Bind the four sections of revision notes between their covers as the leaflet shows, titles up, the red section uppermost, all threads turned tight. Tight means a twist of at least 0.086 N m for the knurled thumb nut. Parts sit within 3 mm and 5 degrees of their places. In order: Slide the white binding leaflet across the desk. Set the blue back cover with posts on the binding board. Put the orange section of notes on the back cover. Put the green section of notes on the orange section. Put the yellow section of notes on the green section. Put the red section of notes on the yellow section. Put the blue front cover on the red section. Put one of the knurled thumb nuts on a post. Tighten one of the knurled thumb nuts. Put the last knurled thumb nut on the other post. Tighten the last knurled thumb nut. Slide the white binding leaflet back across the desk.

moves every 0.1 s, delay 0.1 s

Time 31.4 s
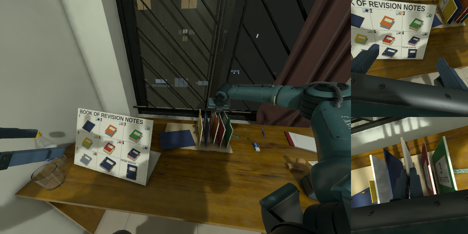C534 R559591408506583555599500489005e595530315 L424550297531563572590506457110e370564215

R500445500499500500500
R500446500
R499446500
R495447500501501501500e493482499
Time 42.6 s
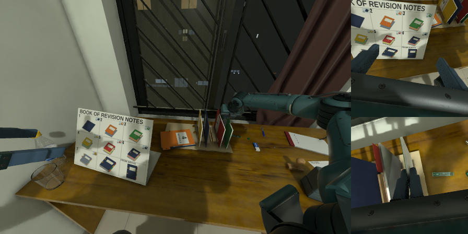C534 R578603406506584554599500489005e603537309 L424550297531563572590506457110e370565215

R500456500
R499447500
R500444500e501483495
R500443500
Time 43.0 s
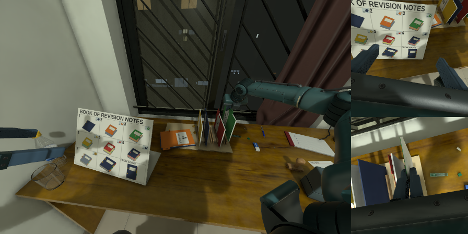C534 R578584406506584554599500489005e605532307 L424550297531563572590506457110e370565215

R499443500
R495445499500501501500
R488449499501501502500
R470468498504504503500
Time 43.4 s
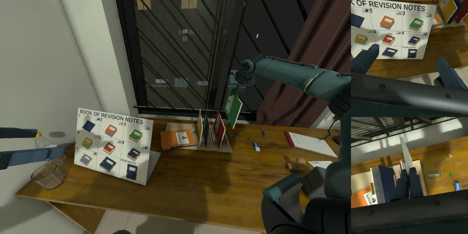C534 R577560405506584554599501489005e602525307 L424550297531563572590506457110e370565215

R452488496506506505500e491490505
R444500495507507506500e489491507
R443502494506508507500
R444505494507508508500
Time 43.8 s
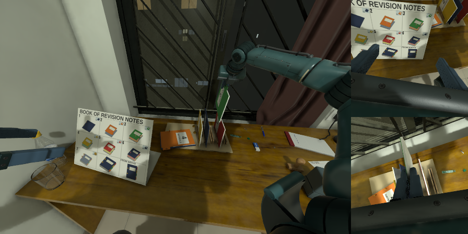C534 R557555404505579561598509480005e598521310 L424550297531563572590506457110e370565215

R443506494508509509500
R445509492508510510500
R446512491509511510500e477494513
R452516491510511511500
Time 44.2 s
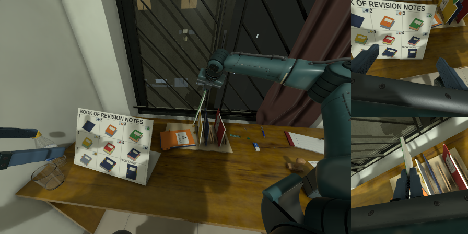C534 R533558400504572569592525469005e589520316 L424550297531563572590506457110e370565215

R457519490510512511500
R464523489510512512500
R471524490511512512500
R478527490511513512500
